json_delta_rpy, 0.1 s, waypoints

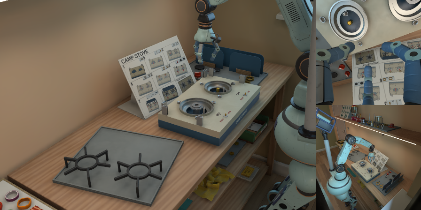R 481 -42 1061, 1 1 -100, 78 63 1, 58, tips 0 -37 147, 32 18 146, -32 18 146. Base. Camera -259 1364 1714, 51 -71 -49, -82 -57 -4

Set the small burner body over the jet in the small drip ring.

{"arm": {"position": {"x": 20.0, "y": -44.6, "z": -0.6}, "rotation": {"roll": -0.4, "pitch": 0.2, "yaw": -3.1}, "thumb": {"thumb_x": 0.0, "thumb_y": 0.3, "thumb_z": 0.3}, "index": {"index_x": 0.4, "index_y": 0.1, "index_z": 0.1}, "middle": {"middle_x": 0.1, "middle_y": 0.1, "middle_z": 0.5}}, "base": {"forward": 0.0, "left": 0.4, "turn_left": 0.0}}
